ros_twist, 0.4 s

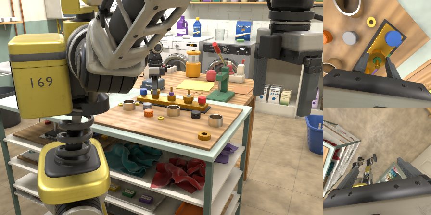R 342 -317 314, 0 0 -100, 0 -100 0, 110. L 388 569 74, 0 0 -100, 40 92 0, 46. Base. Camera -26 -730 482, 31 89 -34, 95 -33 0

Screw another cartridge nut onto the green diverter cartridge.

right_twist: {linear: {x: 0.000, y: 0.000, z: 0.000}, angular: {x: 0.00, y: 0.00, z: 0.00}}
right_gripper: {position: 0.110}
left_twist: {linear: {x: -0.001, y: 0.001, z: -0.011}, angular: {x: 0.00, y: 0.00, z: -0.24}}
left_gripper: {position: 0.036}
cmd_vel: {linear: {x: 0.000, y: 0.000}, angular: {z: 0.000}}
